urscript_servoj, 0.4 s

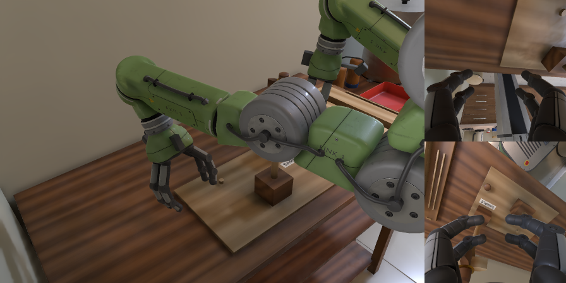R joints -25 -6 75 49 61 -145 -50, 501 12 1002, 8 9 -99, -69 72 1, 32, tips 19 -24 130, 18 24 131, -18 24 131, -18 -23 130. L joints 28 6 79 7 107 163 -172, 426 379 941, -38 -20 -90, 33 -94 7, 86, tips 18 54 147, 18 -48 147, -18 -48 147, -18 48 147. Torso joints 751. Base. Camera -97 543 1466, 74 -31 -59, -42 -91 -5
servoj([-0.4367, -0.1087, 1.3103, 0.8552, 1.0589, -2.5285, -0.8680]) # right
rq_move(191) # right
set_thumb([0.019, -0.024, 0.130]) # right
set_index([0.018, 0.024, 0.131]) # right
set_middle([-0.018, 0.024, 0.131]) # right
set_ring([-0.018, -0.023, 0.130]) # right
servoj([0.4835, 0.1021, 1.3875, 0.1268, 1.8633, 2.8405, -3.0069]) # left
rq_move(82) # left
set_thumb([0.018, 0.054, 0.147]) # left
set_index([0.018, -0.048, 0.147]) # left
set_middle([-0.018, -0.048, 0.147]) # left
set_ring([-0.018, 0.048, 0.147]) # left
set_torso([0.751])
set_base([0.000, 0.000, 0.0000])

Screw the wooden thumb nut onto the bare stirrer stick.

servoj([-0.3443, -0.0860, 0.9438, 1.0646, 0.9750, -2.3803, -1.6503]) # right
set_thumb([0.019, -0.024, 0.131]) # right
set_ring([-0.018, -0.024, 0.130]) # right
servoj([0.2600, -0.4555, 1.5772, 0.6530, 1.9917, 2.7281, -2.8228]) # left
rq_move(143) # left
set_thumb([0.018, 0.040, 0.147]) # left
set_index([0.018, -0.029, 0.147]) # left
set_middle([-0.018, -0.029, 0.147]) # left
set_ring([-0.018, 0.029, 0.147]) # left
set_base([0.000, 0.000, 0.0001])
